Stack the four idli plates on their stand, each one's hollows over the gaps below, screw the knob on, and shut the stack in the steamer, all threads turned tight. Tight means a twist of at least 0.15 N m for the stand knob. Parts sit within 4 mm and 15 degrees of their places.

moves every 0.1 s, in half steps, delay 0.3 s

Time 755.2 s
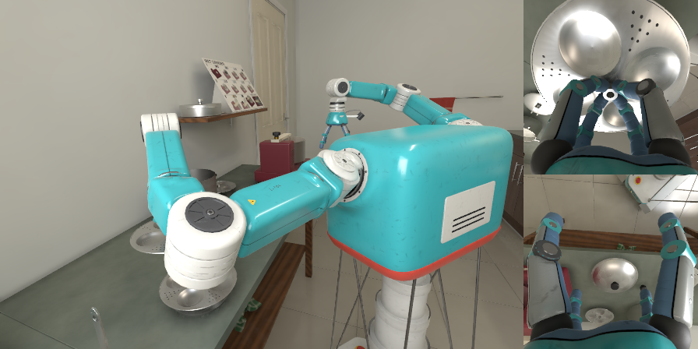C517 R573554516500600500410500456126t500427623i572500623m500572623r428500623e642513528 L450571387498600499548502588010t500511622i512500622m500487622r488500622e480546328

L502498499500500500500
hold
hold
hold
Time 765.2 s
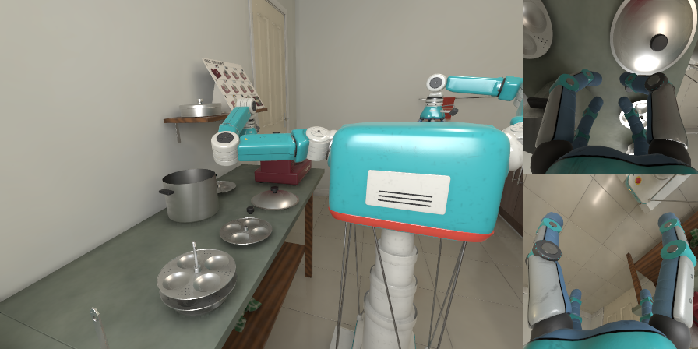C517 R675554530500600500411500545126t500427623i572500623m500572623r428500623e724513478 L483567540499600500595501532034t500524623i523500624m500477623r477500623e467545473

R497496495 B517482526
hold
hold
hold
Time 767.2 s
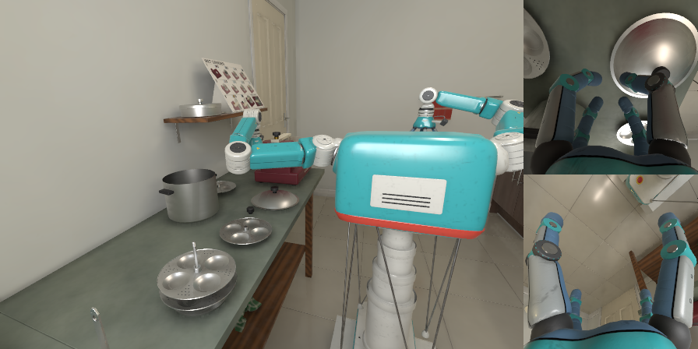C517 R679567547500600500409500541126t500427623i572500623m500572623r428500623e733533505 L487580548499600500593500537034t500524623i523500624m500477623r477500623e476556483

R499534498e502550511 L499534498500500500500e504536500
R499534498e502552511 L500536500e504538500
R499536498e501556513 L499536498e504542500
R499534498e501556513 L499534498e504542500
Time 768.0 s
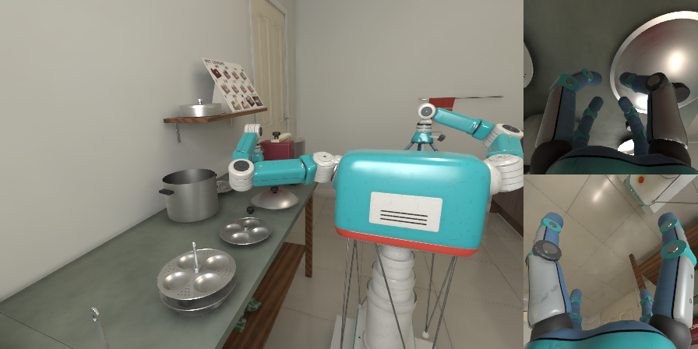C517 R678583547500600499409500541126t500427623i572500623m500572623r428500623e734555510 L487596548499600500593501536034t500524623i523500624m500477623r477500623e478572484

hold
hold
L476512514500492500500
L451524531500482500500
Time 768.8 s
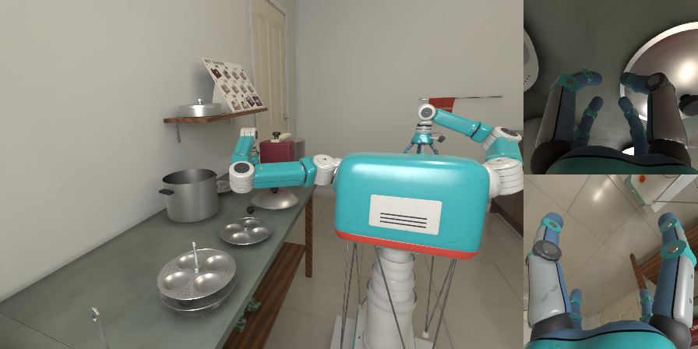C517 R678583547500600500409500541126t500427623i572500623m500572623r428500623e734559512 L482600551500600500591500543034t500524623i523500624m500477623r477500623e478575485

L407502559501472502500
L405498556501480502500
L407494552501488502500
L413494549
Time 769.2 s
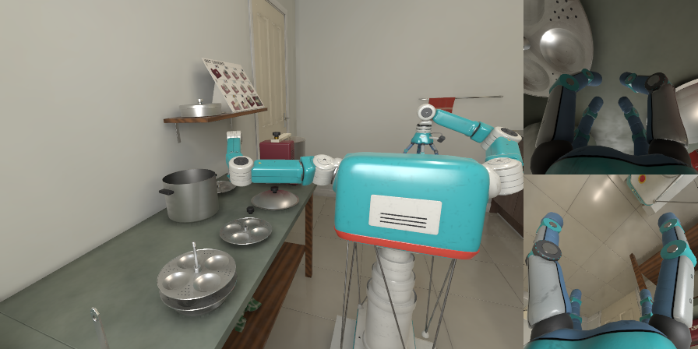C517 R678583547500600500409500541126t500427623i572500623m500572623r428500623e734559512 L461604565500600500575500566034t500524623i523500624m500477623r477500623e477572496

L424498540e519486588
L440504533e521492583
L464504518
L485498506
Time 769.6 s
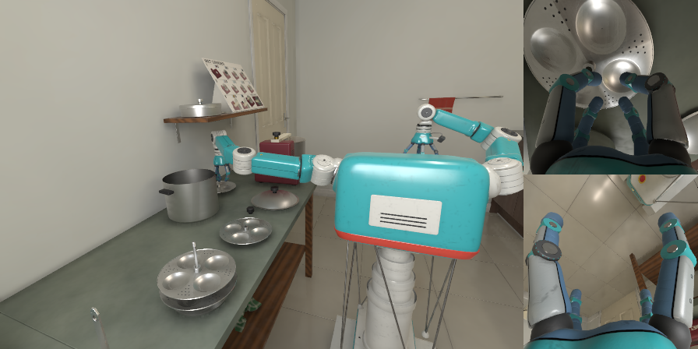C517 R678583547500600500409500541126t500427623i572500623m500572623r428500623e734559511 L442604576500600500570500571034t500524623i523500624m500477623r477500623e479566513

R501498497
hold
Lt500497500i497500500m500503500r503500500
L502510496t500495498i492500497m500507497r507500497
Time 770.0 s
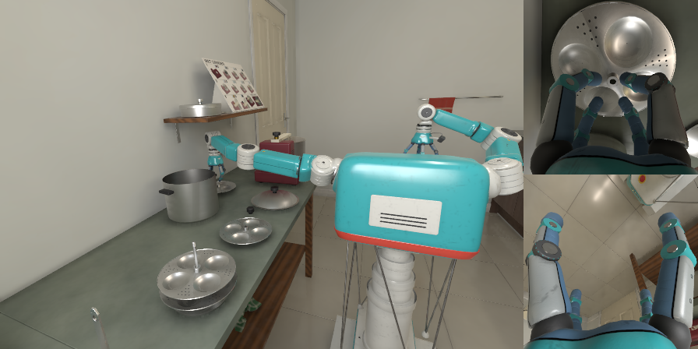C517 R678583547500600500409500541126t500427623i572500623m500572623r428500623e734559512 L435605579500600500571500571034t500524623i523500624m500477623r477500623e482565525

L508524493t500498500i498500500m500502500r502500500
L506532494t500499500
L501532497t500499501i500500501m500500501r500500501
L500524500t500496500i496500500m500504500r504500500
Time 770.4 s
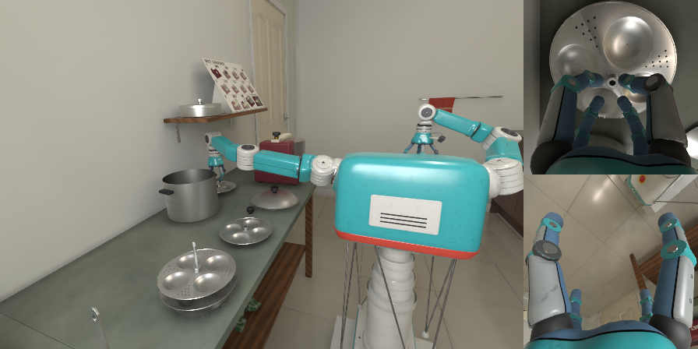C517 R678583547500600500409500541126t500427623i572500623m500572623r428500623e734559511 L436607579500600500570500571027t500520623i519500622m500480622r480500622e482565524

L500512500t500495500i495500500m500505500r505500500
Lt500495500i495500500m500505500r505500500
Lt500495500i495500500m500505500r505500500
Lt500497500i497500500m500503500r503500500
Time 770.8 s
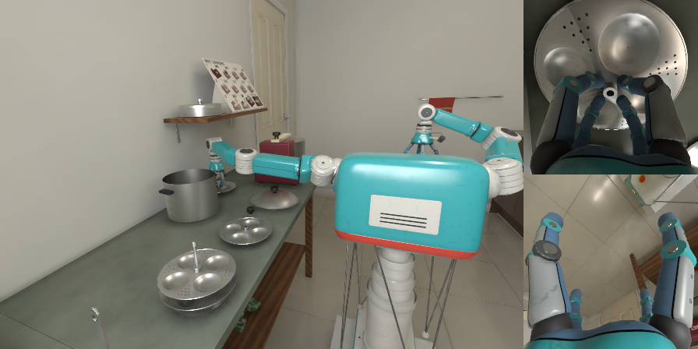C517 R678583547500600500409500541126t500427623i572500623m500572623r428500623e734559511 L436613578500600500571500571024t500518623i518500623m500481623r481500623e480569521

Lt500496498i493500497m500507497r507500497
L501498497t500490494i484500491m500516491r516500491
L516488491t500488492i481500488m500520488r519500488
L537474483t500488492i481500487m500520487r520500487
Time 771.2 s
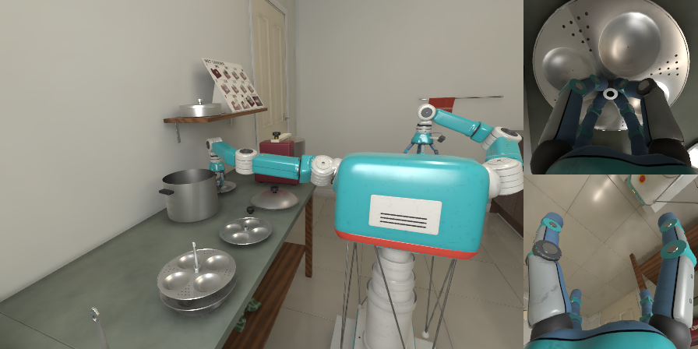C517 R678583547500600500409500541126t500427623i572500623m500572623r428500623e734559511 L436613578500600500571500571015t500513623i514500623m500485624r485500623e480569521

L553468476
L563470470t500487493i480500487m500521487r521500487
L567472468t500485491i477500484m500523484r523500484
L567472468t500484489i475500482m500526481r526500481
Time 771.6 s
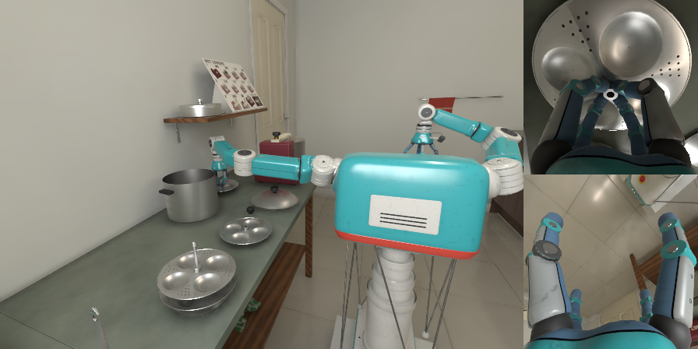C517 R678583547500600500409500541126t500427623i572500623m500572623r428500623e734559511 L442610576499600500571500571011t500512621i512500622m500487622r487500622e479569517

L568474470t500483489
L568476470499500498500i474500481
L568474470
L567474468
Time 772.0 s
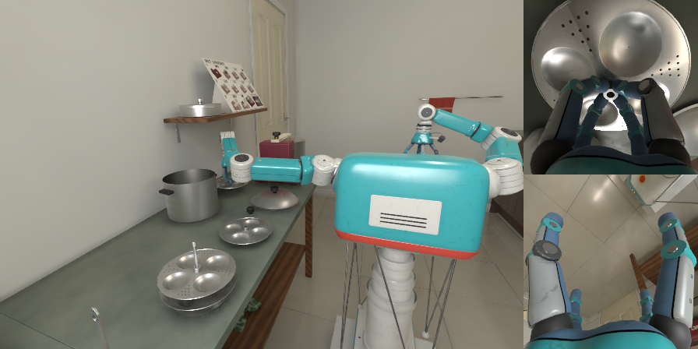C517 R678583547500600500409500541126t500427623i572500623m500572623r428500623e734559512 L456604570499600500570501571011t500511621i512500622m500487622r488500622e477571504

L567474468
L566476471
L566476471e501498486
L568476470e502490483
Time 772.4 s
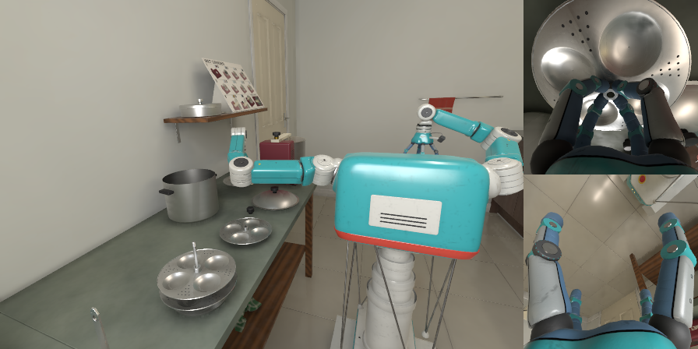C517 R678583547500600500409500541126t500427623i572500623m500572623r428500623e734559511 L469600564499600500570501571011t500511621i512500621m500487622r488500622e477573497

L568474470499500498500e502484483
L568474470e503478489
L567474472e502478492
L568474474e501480495
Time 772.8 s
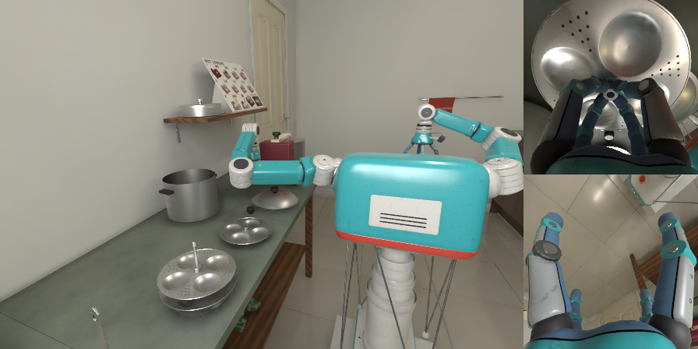C517 R678583547500600500409500541126t500427623i572500623m500572623r428500623e734559512 L483595558499600500570501571011t500511621i512500621m500487622r488500622e477573493

L569474476e502480503
L569474476e501482509
L569472478e501480518
L570472480499500498500
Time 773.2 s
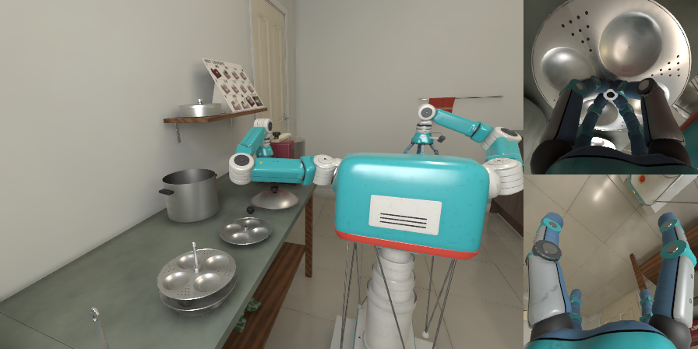C517 R678583547500600500409500541126t500427623i572500623m500572623r428500623e734559512 L500589552499600500570501571011t500511621i512500621m500487622r488500622e477568491

L571472486
L570470489
L570470496e505480564
L571470503e510480577
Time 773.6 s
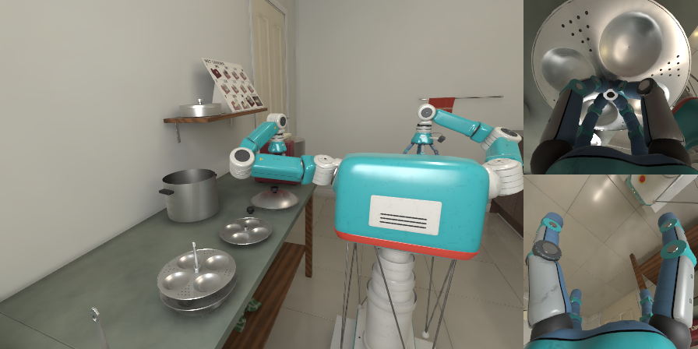C517 R678583547500600500409500541126t500427623i572500623m500572623r428500623e734559512 L515584547499600500571500571011t500511621i512500621m500487622r488500622e478564495

L570470508e516478583
L569468511e523478586
L570468512e531474589
L569472515e538474584
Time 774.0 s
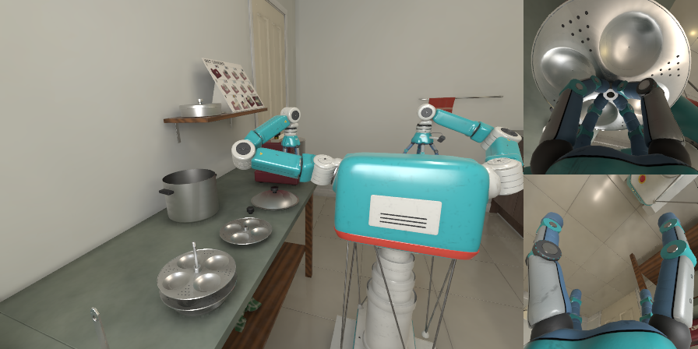C517 R678583547500600500409500541126t500427623i572500623m500572623r428500623e734559511 L529579547499600500571500571011t500511621i512500621m500487622r488500622e479559508

L568472518e543470577
L567472519e547466568
L568472521
L569476522
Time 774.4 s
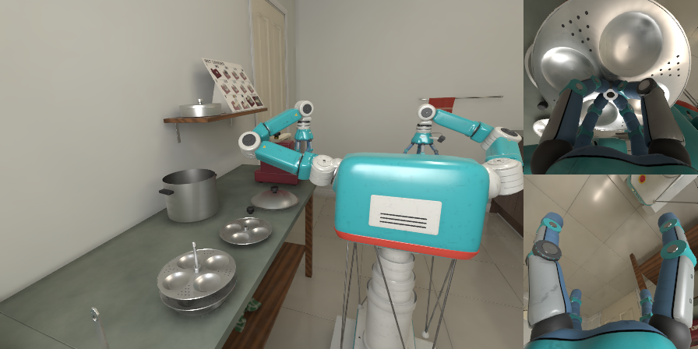C517 R678583547500600500409500541126t500427623i572500623m500572623r428500623e734559512 L544573551499600500571500571011t500511621i512500621m500487622r488500622e485553527

L564486523
L555496519
L532500511
L511498503
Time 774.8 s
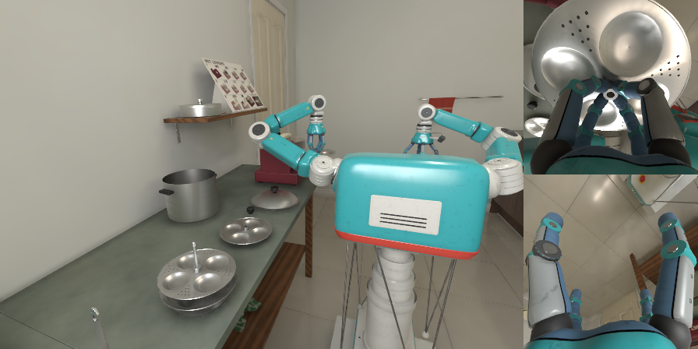C517 R679583547500600500409500541126t500427623i572500623m500572623r428500623e734559511 L561567556499600500571500571011t500511621i512500621m500487622r488500622e496545541

hold
hold
hold
L499498498
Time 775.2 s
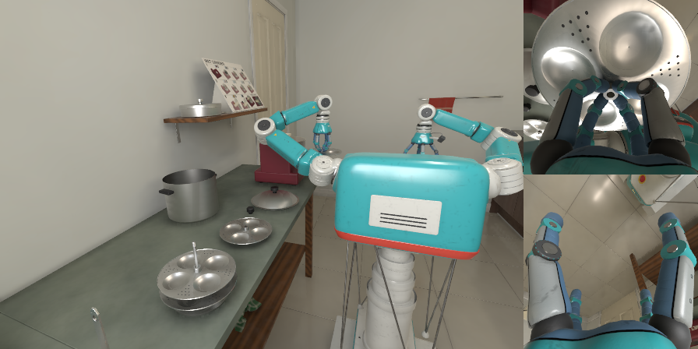C517 R678583547500600500409500541126t500427623i572500623m500572623r428500623e734559511 L567567559500600500570500571011t500511621i512500621m500487622r488500622e502542545

hold
hold
hold
R499494498 L498494497
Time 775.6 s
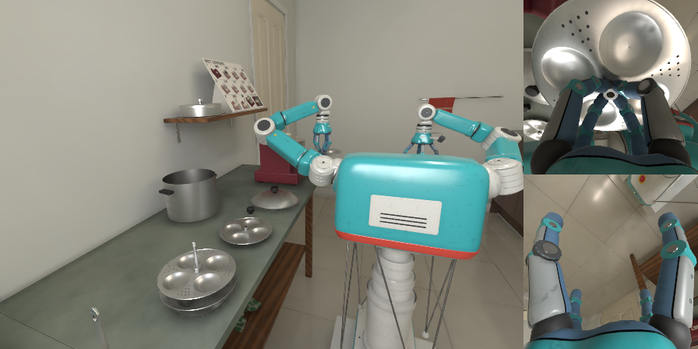C517 R678583547500600500409500541126t500427623i572500623m500572623r428500623e734559511 L567567559500600500571500571011t500511621i512500621m500487622r488500622e502542545

R498484497e497496502 L498484497e497478488
R498470497e496484500 L498470497e497456479
R498456497502500499500e494470497 L498454497e497444479
R499446498e494460497 L498446497e501438481
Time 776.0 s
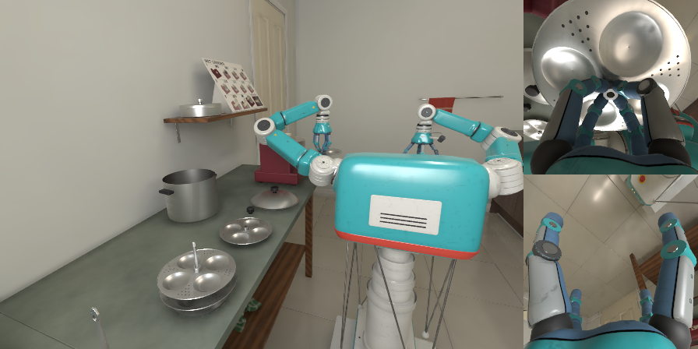C517 R678583547500600500409500541126t500427623i572500623m500572623r428500623e734559512 L567567558500600500571500571011t500511621i512500621m500487622r488500622e502542545

R499442498e493456495 L499442498e502434480
R501450497e494458494 L500448500e501440481
R499456498e497462495 L500456500e500446484
R500460500e497464495 L501460497e501448486
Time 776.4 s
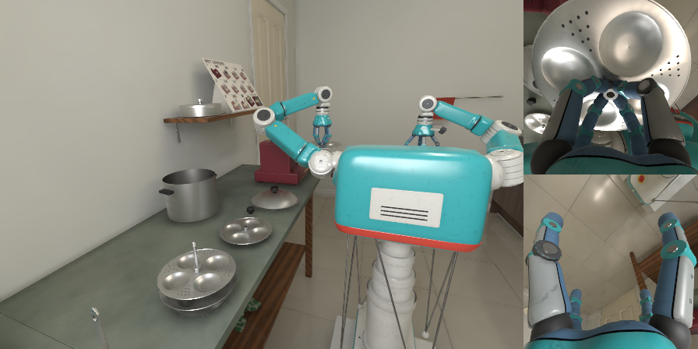C517 R678573547500600500409500541126t500427623i572500623m500572623r428500623e732552511 L567557558500600500571500571011t500511621i512500621m500487622r488500622e501530541

R500460500e497462495 L499458498e501448486
R499458498e497460495 L499456498e500446484
R499458498e497460495 L500456500e502444483
R499460498e498462497 L500458500e503442482
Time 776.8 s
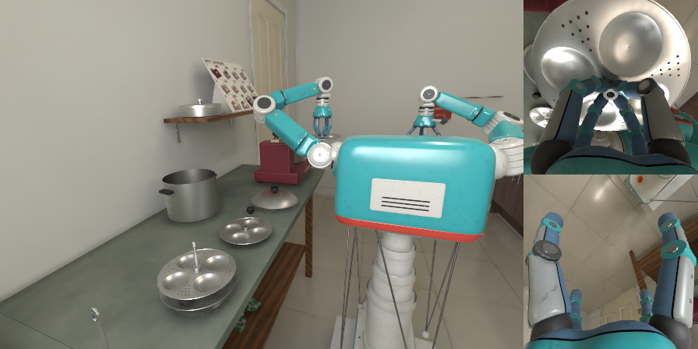C517 R678563547500600500409500541126t500427623i572500623m500572623r428500623e731543510 L567548558500600500571500571011t500511621i512500621m500487622r488500622e502518537

R500468500e500466496 L500466500e501442481
R500480500e502478496 L500480500e502454483
R500492500498500501500 Le502476487
hold
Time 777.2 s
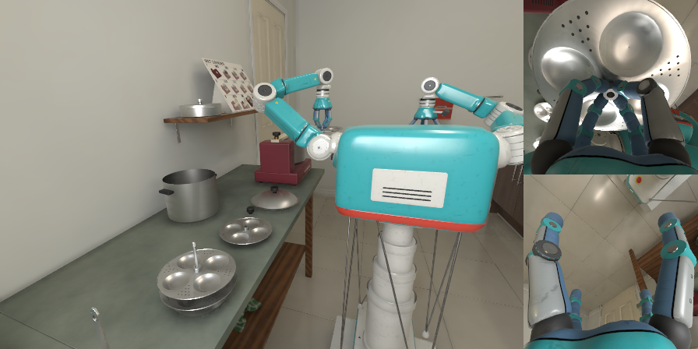C517 R678555547500600500409500541126t500427623i572500623m500572623r428500623e730535509 L567539558500600500571500571011t500511621i512500621m500487622r488500622e502506533

R500498500500500500500
hold
Li475501482m500526481r526501481
B499500502
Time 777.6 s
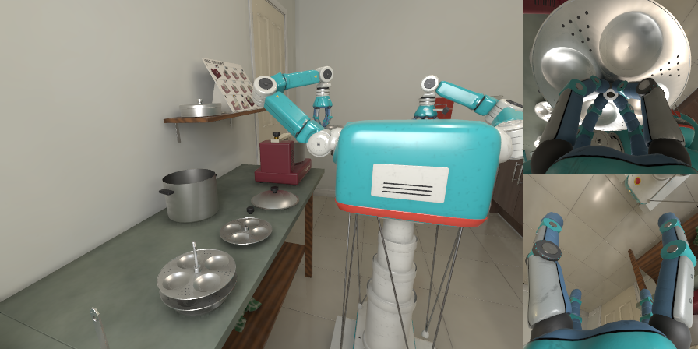C517 R678554547500600499409500541126t500427623i572500623m500572623r428500623e730532509 L567538559500600500571500571011t500511621i512500621m500487622r488500622e502500531

R501496497 B497500508
B494500519
R497496495 L497496495500498500500 B490500531
R495496496 B486501541
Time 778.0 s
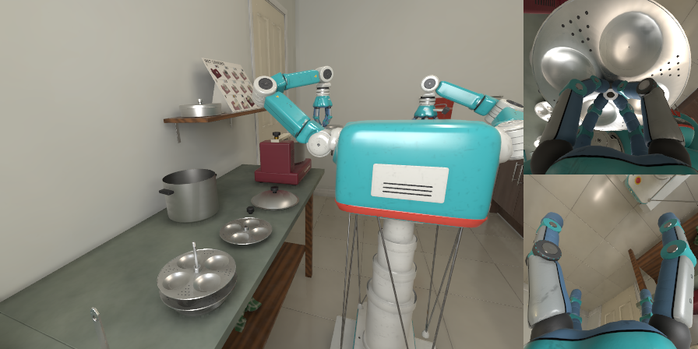C517 R678554547500600500409500541126t500427623i572500623m500572623r428500623e730532509 L567538558500600500571500571011t500511621i512500621m500487622r488500621e502500531

L497496495 B483502549
R500496500 B481503560
R498496501 B478503570
B475504581
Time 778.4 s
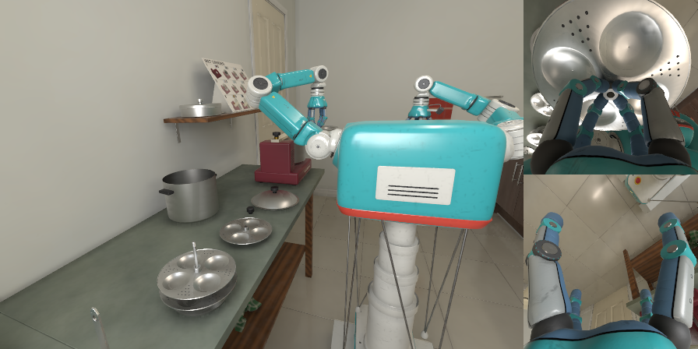C517 R670554547500600500406500533126t500427623i572500623m500572623r428500623e726532512 L558538548500600500564500577011t500511621i512500621m500487622r488500621e497500518

L498496497 B474505592
R499498498 B473506602
B472507608
L499496498 B472509609
